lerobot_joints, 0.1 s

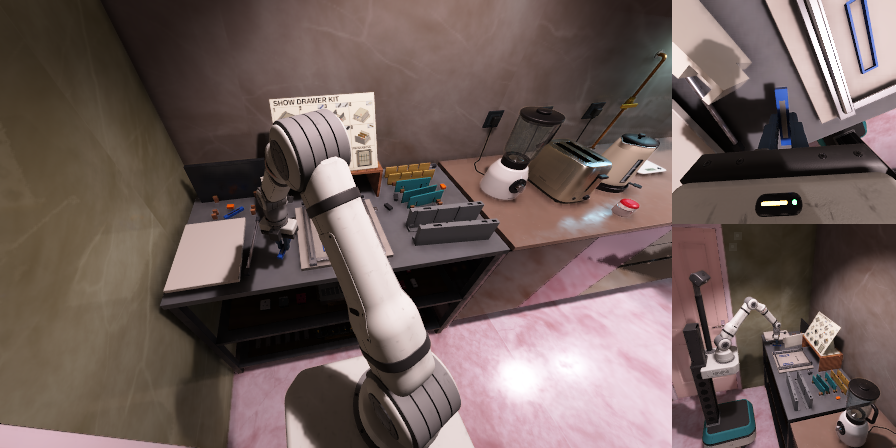R joints -21 40 101 0 39 46, 573 197 75, 1 0 -100, -42 -91 0, 15. Torso joints 566. Base. Camera 2 133 739, 68 -15 -71, -21 -98 0
{"j1.pos": -21.1, "j2.pos": 39.5, "j3.pos": 101.2, "j4.pos": -0.5, "j5.pos": 38.7, "j6.pos": 46.1, "grip.pos": 13, "t1.pos": 565.6, "forward.pos": 0.0, "left.pos": 0.0, "turn_left.pos": 0.0}

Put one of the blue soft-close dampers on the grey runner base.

{"j1.pos": -15.2, "j2.pos": 37.7, "j3.pos": 102.0, "j4.pos": -0.4, "j5.pos": 40.9, "j6.pos": 31.3, "grip.pos": 0, "t1.pos": 565.5, "forward.pos": 0.0, "left.pos": 0.0, "turn_left.pos": 0.0}
